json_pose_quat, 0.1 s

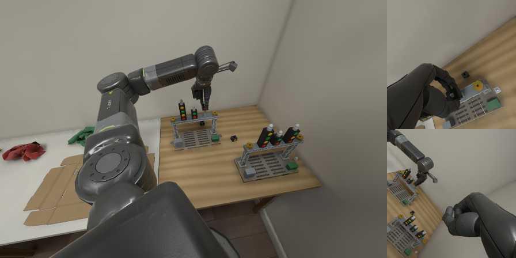R 448 35 573, 17 14 -97, 23 95 18, 0, tips 35 65 102, 20 42 64, 6 40 64, -10 38 59, -22 38 54. L 420 454 220, -10 -18 -98, -44 -87 21, 21, tips 15 -29 124, 24 -64 126, 6 -65 125, -10 -43 56, -22 -41 51. Base. Head 52 43. Camera 77 68 588, 40 58 -71, 79 -61 -6
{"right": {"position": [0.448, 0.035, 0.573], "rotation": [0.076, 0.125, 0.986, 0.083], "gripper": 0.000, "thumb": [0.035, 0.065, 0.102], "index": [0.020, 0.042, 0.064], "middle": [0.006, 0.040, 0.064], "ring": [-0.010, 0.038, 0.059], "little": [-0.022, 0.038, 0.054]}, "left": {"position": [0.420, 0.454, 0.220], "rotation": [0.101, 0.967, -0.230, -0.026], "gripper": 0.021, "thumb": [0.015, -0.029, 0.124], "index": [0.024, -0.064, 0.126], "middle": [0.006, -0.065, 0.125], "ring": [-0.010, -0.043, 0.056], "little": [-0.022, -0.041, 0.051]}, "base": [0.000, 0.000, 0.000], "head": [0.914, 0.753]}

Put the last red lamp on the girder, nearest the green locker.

{"right": {"thumb": [0.035, 0.065, 0.101], "ring": [-0.010, 0.037, 0.059]}, "left": {"position": [0.420, 0.455, 0.190], "gripper": 0.006, "thumb": [0.017, -0.049, 0.118], "index": [0.022, -0.053, 0.122], "middle": [0.005, -0.056, 0.122], "ring": [-0.010, -0.044, 0.056], "little": [-0.021, -0.040, 0.052]}}
